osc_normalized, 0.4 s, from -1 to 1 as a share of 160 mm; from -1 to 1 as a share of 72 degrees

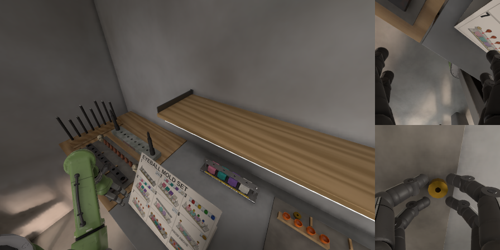R 47 -527 33, 0 0 -100, -89 46 0, 23, tips 19 -20 147, 18 19 146, -18 19 146, -18 -19 147. L 369 379 137, 0 0 -100, 0 -100 0, 126, tips 18 74 147, 18 -74 147, -18 -74 147, -18 74 147. Base. Camera 118 6 745, 80 6 -59, 7 -100 0

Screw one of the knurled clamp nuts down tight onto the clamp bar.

[-0.002, 0.001, -0.044, 0.000, 0.000, 0.000, 0.65, 0.000, 0.012, -0.001, 0.000, -0.007, 0.000, 0.000, -0.009, -0.001, 0.000, 0.010, 0.000, 0.000, 0.000, 0.000, 0.000, 0.000, 0.000, -1.00, 0.000, 0.000, 0.000, 0.000, 0.000, 0.000, 0.000, 0.000, 0.000, 0.000, 0.000, 0.000, 0.000, 0.000, 0.000]
